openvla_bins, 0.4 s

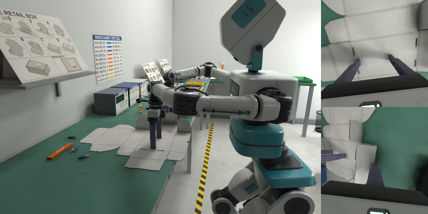R 34 72 1330, -8 99 -15, 20 16 97, 0. L -20 163 1096, 0 96 27, 21 -26 94, 110. Base. Camera 461, -1 -96 -26

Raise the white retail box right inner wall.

122 109 92 113 128 131 0 128 128 128 128 128 128 219 128 128 128
